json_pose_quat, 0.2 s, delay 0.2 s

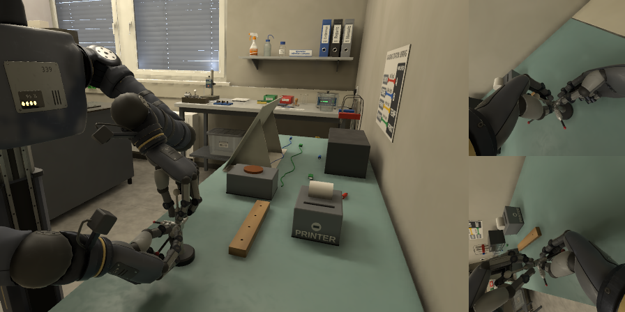R 532 -45 929, -15 99 0, 70 11 -71, 3, tips 14 37 124, 24 54 125, 5 56 124, -10 43 56, -22 42 51. L 524 -13 962, 0 0 -100, -99 -12 0, 8, tips 15 -36 125, 24 -58 126, 7 -59 125, -10 -40 65, -21 -39 59. Camera 853 -439 1244, -41 86 -29, 90 44 2
{"right": {"position": [0.532, -0.045, 0.929], "rotation": [0.672, -0.630, -0.320, -0.221], "gripper": 0.003, "thumb": [0.014, 0.037, 0.124], "index": [0.024, 0.054, 0.125], "middle": [0.005, 0.056, 0.124], "ring": [-0.010, 0.043, 0.056], "little": [-0.022, 0.042, 0.051]}, "left": {"position": [0.524, -0.013, 0.962], "rotation": [0.001, -0.748, 0.664, -0.002], "gripper": 0.008, "thumb": [0.015, -0.036, 0.125], "index": [0.024, -0.058, 0.126], "middle": [0.007, -0.059, 0.125], "ring": [-0.010, -0.040, 0.065], "little": [-0.021, -0.039, 0.059]}}

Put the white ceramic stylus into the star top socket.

{"right": {"position": [0.532, -0.046, 0.926], "rotation": [0.671, -0.632, -0.320, -0.219], "gripper": 0.000, "thumb": [0.015, 0.050, 0.119], "index": [0.022, 0.049, 0.123], "middle": [0.005, 0.052, 0.123], "ring": [-0.010, 0.043, 0.055]}, "left": {"position": [0.525, -0.011, 0.960], "rotation": [0.004, -0.545, 0.838, 0.005], "gripper": 0.000, "thumb": [0.017, -0.049, 0.120], "index": [0.023, -0.050, 0.123], "middle": [0.006, -0.053, 0.122], "ring": [-0.010, -0.040, 0.061], "little": [-0.021, -0.039, 0.056]}}
